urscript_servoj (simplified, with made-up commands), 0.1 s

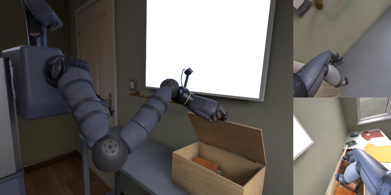R joints -13 48 36 119 11 -82 110, 444 -626 335, 76 -16 -62, -20 -98 0, 29, tips 16 16 124, 15 76 125, 6 45 63, -10 43 56, -22 42 51. L joints 76 57 -100 99 53 -34 38, 581 240 149, 6 -2 -100, -92 39 -6, 52, tips 14 -14 124, 21 -80 126, 4 -80 126, -12 -81 121, -28 -83 109. Torso joints 799. Camera -224 -815 506, 77 62 -15, 63 -77 1
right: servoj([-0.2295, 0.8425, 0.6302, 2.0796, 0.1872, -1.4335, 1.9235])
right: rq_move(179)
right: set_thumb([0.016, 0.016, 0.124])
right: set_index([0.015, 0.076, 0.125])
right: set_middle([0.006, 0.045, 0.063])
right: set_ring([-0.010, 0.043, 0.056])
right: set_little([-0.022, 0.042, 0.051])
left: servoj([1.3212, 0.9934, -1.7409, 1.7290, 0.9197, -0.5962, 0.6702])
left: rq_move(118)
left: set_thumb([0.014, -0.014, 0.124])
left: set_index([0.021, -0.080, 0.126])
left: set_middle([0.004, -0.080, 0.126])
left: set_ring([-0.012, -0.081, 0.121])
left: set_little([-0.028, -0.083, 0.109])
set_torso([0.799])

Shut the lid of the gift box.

right: servoj([-0.2781, 0.7959, 0.6722, 2.1180, 0.1791, -1.4213, 1.9060])
right: rq_move(220)
right: set_thumb([0.018, 0.036, 0.120])
right: set_index([0.017, 0.056, 0.121])
right: set_little([-0.021, 0.041, 0.051])
left: servoj([1.3207, 0.9959, -1.7407, 1.7312, 0.9179, -0.5954, 0.6711])
left: rq_move(117)
left: set_thumb([0.015, -0.014, 0.124])
